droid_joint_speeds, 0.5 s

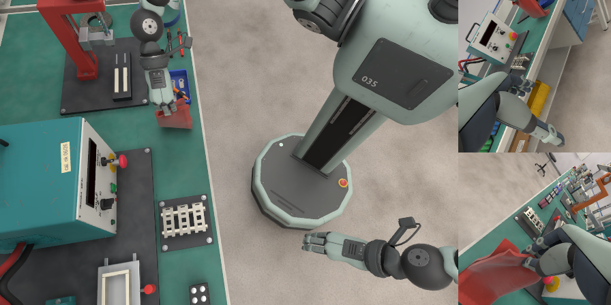R joints 145 28 -51 107 -56 -26 -73, 394 -414 165, 0 0 -100, 71 71 0, 0, tips 12 32 104, 21 42 105, 5 42 106, -8 36 47. L joints 127 30 28 114 3 -13 -83, 447 90 120, 0 -1 -100, -26 96 -1, 81, tips 13 10 103, 18 -89 104, 3 -89 105, -11 -90 102. Torso joints 734. Camera 637 -78 760, -35 -22 -91, -58 81 3

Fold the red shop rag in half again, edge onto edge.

[-0.43, -0.08, 0.54, -0.12, 0.20, 0.39, 0.16, 1.00, 0.000, 0.000, 0.000, 0.000, 0.000, 0.000, 0.000, 0.000, 0.000, 0.000, 0.000, 0.000, 0.00, 0.00, 0.00, 0.00, 0.00, 0.00, 0.00, 0.00, 0.000, 0.000, 0.000, 0.000, 0.000, 0.000, 0.000, 0.000, 0.000, 0.000, 0.000, 0.000, 0.000]
